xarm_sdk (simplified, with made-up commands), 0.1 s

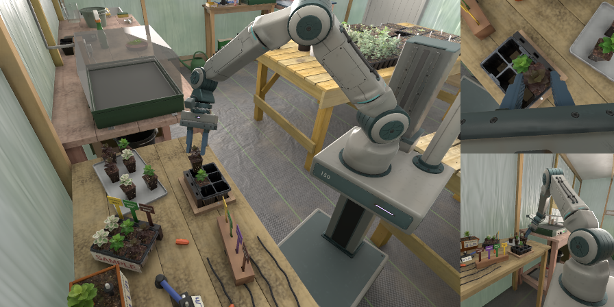R 480 -375 144, 44 31 -84, 57 -82 0, 36. Camera 861 200 682, -53 -57 -63, -74 67 1
arm.set_servo_cartesian([480.2, -374.9, 143.9, -180.0, -32.6, 34.6])
arm.set_gripper_position(281)

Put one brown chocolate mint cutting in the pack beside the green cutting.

arm.set_servo_cartesian([479.5, -374.5, 136.8, -179.8, -32.6, 35.5])
arm.set_gripper_position(261)
